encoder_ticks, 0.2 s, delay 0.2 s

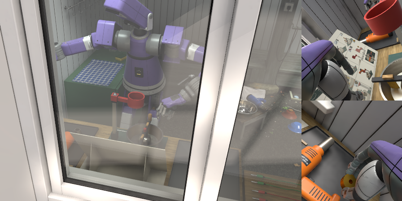R joints 47 71 -30 98 67 -56 10, 504 -400 185, 1 -1 -100, 99 14 0, 23, tips 16 27 124, 24 65 125, 6 66 125, -10 43 56. L joints 79 81 -68 115 115 -42 -42, 429 224 253, 13 -22 -97, -49 84 -26, 23, tips 15 -20 124, 15 -73 125, 7 -44 74, -10 -40 66. Torso joints 492. Base. Camera 1659 399 1087, -84 -17 -51, -22 97 5
2579,2859,1704,3159,2811,1415,2163,23,16,27,124,24,65,125,6,66,125,-10,43,56,2946,2972,1275,3360,3358,1572,1575,23,15,-20,124,15,-73,125,7,-44,74,-10,-40,66,492,0,0,2048

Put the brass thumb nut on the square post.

2655,2888,1705,3273,2863,1316,2185,8,18,45,119,22,56,123,6,57,122,-10,43,56,2948,2973,1276,3361,3359,1570,1577,24,15,-20,124,15,-74,125,7,-44,75,-10,-40,66,492,0,0,2048
